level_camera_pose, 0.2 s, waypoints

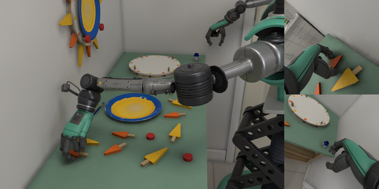R 385 501 1553, 0 100 0, -92 0 38, 34, tips 15 22 124, 24 72 126, 7 71 125, -10 40 66, -21 39 60. L -226 588 754, 0 100 1, 47 -1 88, 43, tips 15 -18 124, 23 -76 126, 6 -76 125, -10 -40 66, -22 -39 60. Base. Camera 603, -1 46 89, 100 3 0
R596625638500600500408500538034t500500500i500500500m500500500r500500500l500500500 L444647438500600501547499588043t500500500i500500500m500500500r500500500l500500500 B500500500

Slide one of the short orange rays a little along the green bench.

Ri499500499r500500499 L444647438500600501547499588037t500496500i500505500m500504500
